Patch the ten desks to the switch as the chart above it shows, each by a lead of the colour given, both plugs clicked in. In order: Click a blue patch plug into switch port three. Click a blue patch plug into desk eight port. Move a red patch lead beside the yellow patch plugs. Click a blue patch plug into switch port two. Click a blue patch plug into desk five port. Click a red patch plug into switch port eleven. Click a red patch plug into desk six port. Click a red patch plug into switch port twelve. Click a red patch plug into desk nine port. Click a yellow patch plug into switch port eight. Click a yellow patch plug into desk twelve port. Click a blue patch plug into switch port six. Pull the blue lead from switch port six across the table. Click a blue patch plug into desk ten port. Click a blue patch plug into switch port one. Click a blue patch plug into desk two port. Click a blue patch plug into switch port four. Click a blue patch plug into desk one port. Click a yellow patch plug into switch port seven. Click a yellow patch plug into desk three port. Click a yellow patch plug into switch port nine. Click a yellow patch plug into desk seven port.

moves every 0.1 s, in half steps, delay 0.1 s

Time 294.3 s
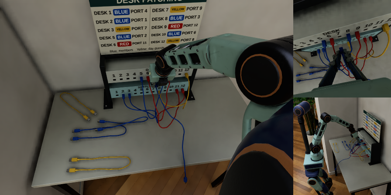C550 R511660394493590542599501515013e546547296

R483598505
R471584507
R466564506502502499500
R469542507
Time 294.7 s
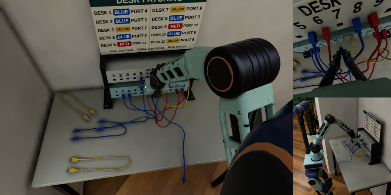C550 R505682396493590543599501514013e535557308

R480520508
R495508510
R501506510
R500504508
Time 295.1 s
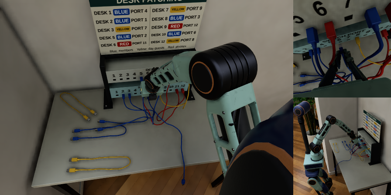C550 R503685398493590543599501514013e532560310

hold
hold
hold
hold
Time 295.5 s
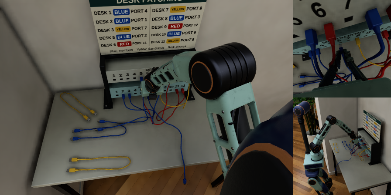C550 R502685399493590543599501514013e532560310

hold
R501502502
R501502504502500499500
R502504506
